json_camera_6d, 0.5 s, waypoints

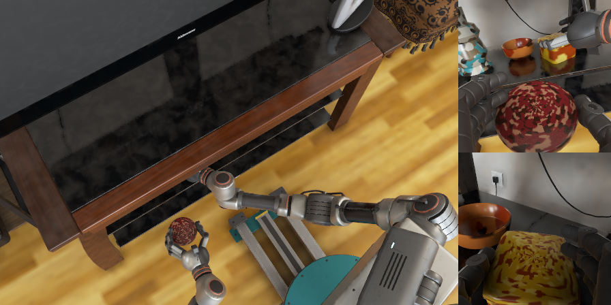R -203 14 1626, -79 -41 46, 51 -85 12, 76, tips 0 -56 145, 23 38 146, 0 38 146, -23 51 146. L -154 262 1517, -43 -72 55, 90 -29 33, 77, tips 0 56 144, 23 -39 146, 0 -39 146, -23 -51 146. Base. Camera 1891, 0 -37 -93
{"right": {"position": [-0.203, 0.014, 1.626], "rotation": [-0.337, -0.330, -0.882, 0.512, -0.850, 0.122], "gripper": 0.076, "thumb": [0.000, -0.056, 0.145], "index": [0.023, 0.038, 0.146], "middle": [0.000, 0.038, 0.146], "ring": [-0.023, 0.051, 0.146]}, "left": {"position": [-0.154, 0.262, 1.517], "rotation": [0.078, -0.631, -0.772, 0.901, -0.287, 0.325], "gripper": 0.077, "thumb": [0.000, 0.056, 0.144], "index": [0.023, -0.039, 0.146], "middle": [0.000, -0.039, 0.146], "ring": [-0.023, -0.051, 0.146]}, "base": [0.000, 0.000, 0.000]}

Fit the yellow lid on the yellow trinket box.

{"right": {"position": [-0.203, 0.014, 1.626], "rotation": [-0.340, -0.331, -0.880, 0.512, -0.850, 0.122], "gripper": 0.086, "thumb": [0.000, -0.061, 0.145], "index": [0.023, 0.045, 0.146], "middle": [0.000, 0.045, 0.146], "ring": [-0.023, 0.057, 0.146]}, "left": {"position": [-0.154, 0.262, 1.517], "rotation": [0.077, -0.631, -0.772, 0.901, -0.287, 0.325], "gripper": 0.061, "thumb": [0.000, 0.049, 0.146], "index": [0.023, -0.039, 0.146], "middle": [0.000, -0.039, 0.146], "ring": [-0.023, -0.040, 0.146]}, "base": [0.000, 0.000, 0.000]}
